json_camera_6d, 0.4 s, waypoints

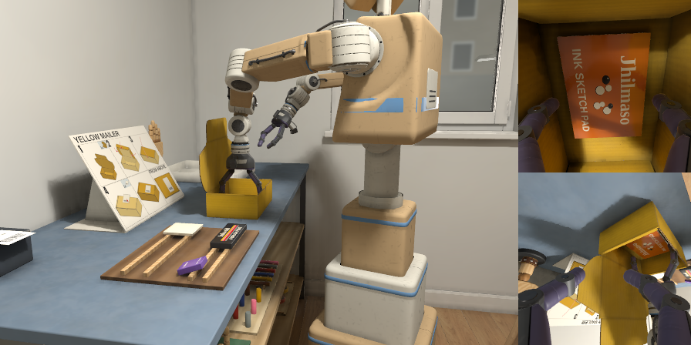R 23 -107 1531, -55 80 -22, 55 15 -82, 44, tips 0 -30 146, 0 30 147. L -59 82 1327, 0 98 18, -98 -3 20, 108, tips 0 64 147, 0 -61 147. Base. Camera 362, -1 -98 -18
{"right": {"position": [0.023, -0.107, 1.531], "rotation": [0.628, 0.579, 0.519, 0.546, 0.148, -0.825], "gripper": 0.044, "thumb": [0.000, -0.030, 0.146], "index": [0.000, 0.030, 0.147]}, "left": {"position": [-0.059, 0.082, 1.327], "rotation": [-0.206, 0.177, -0.962, -0.979, -0.033, 0.203], "gripper": 0.108, "thumb": [0.000, 0.064, 0.147], "index": [0.000, -0.061, 0.147]}, "base": [0.000, 0.000, 0.000]}

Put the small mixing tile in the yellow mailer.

{"right": {"position": [0.023, -0.107, 1.531], "rotation": [0.629, 0.577, 0.520, 0.545, 0.149, -0.825], "gripper": 0.044, "thumb": [0.000, -0.031, 0.146], "index": [0.000, 0.030, 0.146]}, "left": {"position": [-0.062, 0.026, 1.263], "rotation": [-0.205, 0.175, -0.963, -0.979, -0.030, 0.203], "gripper": 0.111, "thumb": [0.000, 0.064, 0.147], "index": [0.000, -0.064, 0.147]}, "base": [0.000, 0.000, 0.000]}
